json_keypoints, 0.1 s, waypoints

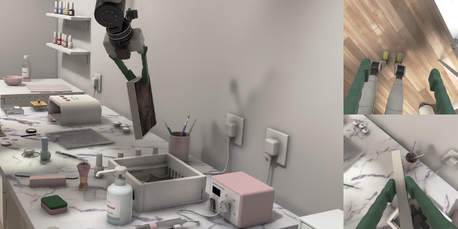R 590 -623 287, 63 -10 -77, 8 -98 20, 18. L 348 -66 230, 0 0 -100, 0 -100 0, 124. Camera -676 -1079 490, 94 26 -22, 28 -96 6
{"right": {"points": [514.7, -610.6, 379.8, 588.6, -604.2, 283.6, 591.6, -641.8, 291.1]}, "left": {"points": [348.4, -65.8, 350.0, 348.4, -137.9, 230.1, 348.4, 6.1, 230.0]}}

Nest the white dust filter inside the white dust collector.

{"right": {"points": [472.6, -663.7, 372.5, 546.9, -651.1, 278.6, 553.9, -669.1, 283.8]}, "left": {"points": [348.5, -66.0, 350.0, 348.5, -138.0, 230.1, 348.5, 6.0, 230.0]}}
